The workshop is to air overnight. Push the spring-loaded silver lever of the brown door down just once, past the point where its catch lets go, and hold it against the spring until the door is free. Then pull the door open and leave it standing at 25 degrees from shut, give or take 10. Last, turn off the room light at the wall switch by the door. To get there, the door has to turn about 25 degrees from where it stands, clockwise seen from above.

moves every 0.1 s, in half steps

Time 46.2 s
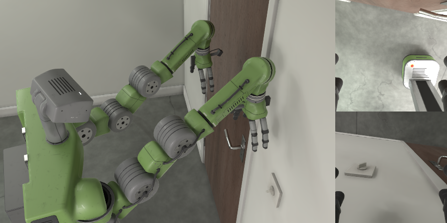C544 R560753485500600500470500595126t518426647i518574647m482574647r482426647e498718447 L528792597500600500530500405126t518574647i518426647m482426647r482574647e469754552

R495502494 L496498495t500499500i500501500m500501500r500499500
R496504499501500498500t500506500i500494500m500494500r500506500 L498502493503502500500t500494500i500506500m500506500r500494500
R498508509t500512500i500489500m500489500r500511500 L498510489507508498500t500488500i500512500m500512500r500488500
R500518523501502496500t500511500i500489500m500489500r500511500 L498520483514514495500t500489500i500511500m500511500r500489500
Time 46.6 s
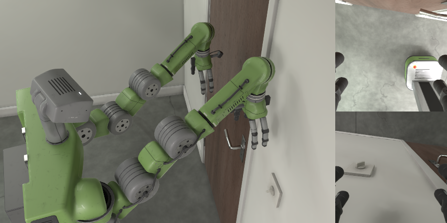C544 R561754487501600500470500595114t518435647i518565647m482565647r482435647e498719448 L528793596501600504526503404113t518565647i518435647m482435647r482565647e469757551

R503528535500502493500t500509499i500490499m500490499r500510499 L499530479519520492500t500491500i500511500m500511500r500489500
R505534534501502488500t500506500i500489500m500489500r500511500 L497532478519520492500t500494500i500511500m500511500r500489500
R503536525502502487500t500505500i500489500m500489500r500511500 L499526479516518495500t500495500i500511500m500511500r500489500
R501538518504502485500t500505500i500488500m500488500r500512500 L499522482515516496500t500495500i500511500m500511500r500489500
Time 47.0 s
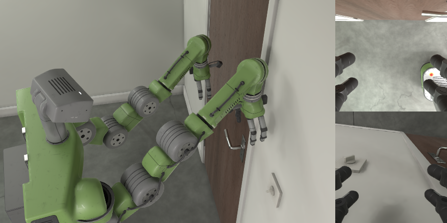C544 R563762494509600501472502596092t518444647i518552647m482552647r482448647e499729453 L528800593508598517513516402091t518556647i518449647m482449647r482551647e467774545

R502536511504502485500t500507500i500489500m500489500r500511500 L499522482515516494500t500493500i500511500m500511500r500489500
R500540497503502482500t500508500i500489500m500489500r500511500 L500526480516518492500t500492500i500511500m500511500r500489500
R496542482503502480500t500508500i500488500m500488500r500512500 L501528478518518493500t500492500i500512500m500512500r500489500
R494548465503504477500t500509500i500489500m500489500r500511500e491556496 L500532477520520493500t500491500i500512500m500512500r500488500e477550465
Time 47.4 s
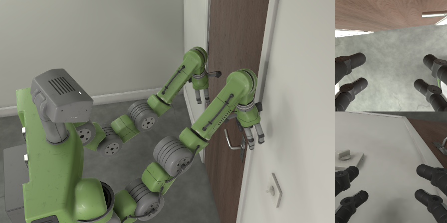C544 R564771494523597503474504596069t518453647i518538647m482538647r482462647e496747453 L529806590517595527501528404068t518546647i518462647m482462647r482538647e465789540

R492550451502504474500t500509500i500495500m500495500r500505500 L501534476523524493500t500491500i500505500m500505500r500495500
R489550439505504471500t500509500i500496500m500496500r500504500 L501538476524526491500t500492500i500505500m500505500r500495500
R488550433503504472500i500499500m500499500r500501500 L503540472524526491500t500490500r500497500
R491550436501502476500t500508499i500485497m500485497r500515497 L505540474524526491500t500493498i500513497m500513497r500487497
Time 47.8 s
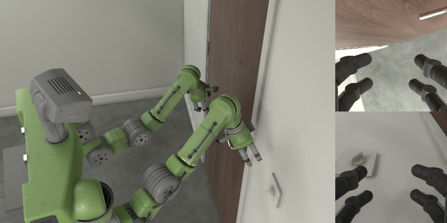C544 R563782481543590505477506597054t518464647i518533647m482533647r482467647e486768444 L530814585529587540485545412050t518535647i518469647m482469647r482532647e458804532

R493554437501502476500t500501500i500499500m500499500r500501500 L505542476524526491500t500499500i500501500m500501500r500498500
R494556438502504474500t500503500i500498500m500498500r500502500 L506542479526526489500t500499500i500501500m500501500r500499500
R495558441502504474500i500506501m500506501r500494501 L507542478526526489500t500498501i500495501m500495501r500505501
R494560445501504473500 L505540476526526489500t500497500
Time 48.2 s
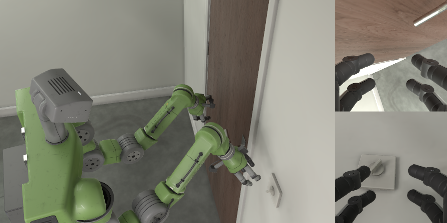C544 R563794469560580505481508598047t518467647i518530646m482530646r482470646e476791435 L533824581544576548473562427045t518532647i518470646m482470646r482530646e450820525

R497564450501504473500 L505540476526526489500
R497562460501502476500i500501500m500501500r500499500 L507540478526528489500r500501500
R499552472500502480500 L509542479526528489500
R502540481502502484500 L509542479526526489500
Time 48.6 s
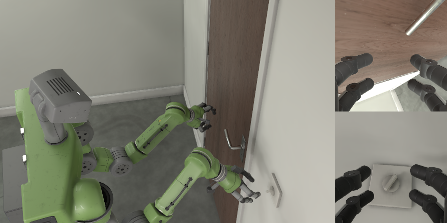C544 R563805461573568505484510598048t518468647i518532647m482532647r482468647e466809427 L535832576560562551465577446046t518531647i518469647m482469647r482531647e439832518

R501530488501502488500 L510544480526526489500
R499518494500500493500 L510542480526526489500
R500508497500500497500 L510540480526528489500
L511540478524528491500
